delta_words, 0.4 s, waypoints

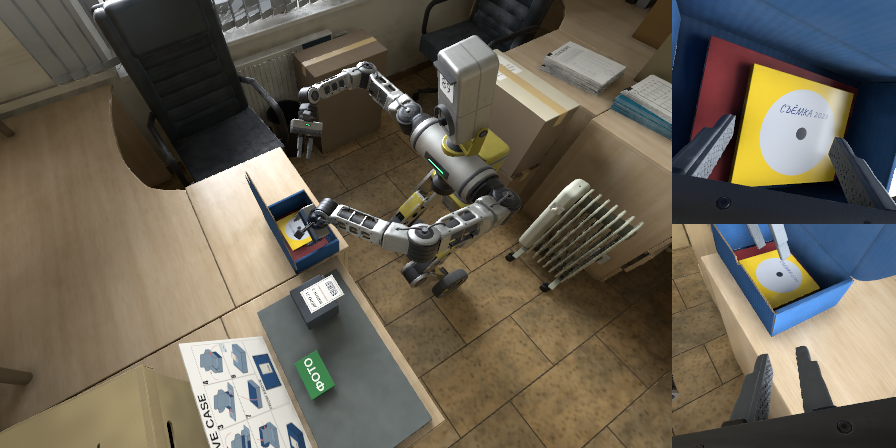R -151 898 863, -14 67 -73, -94 -32 -12, 24. L -148 989 585, -45 87 19, -46 -41 79, 89. Base. Camera 1806, -3 85 53, 100 4 0

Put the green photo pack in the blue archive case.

R right 0 L right 9 up 5 near 2 tipnear 7 tipright 4 B500500500
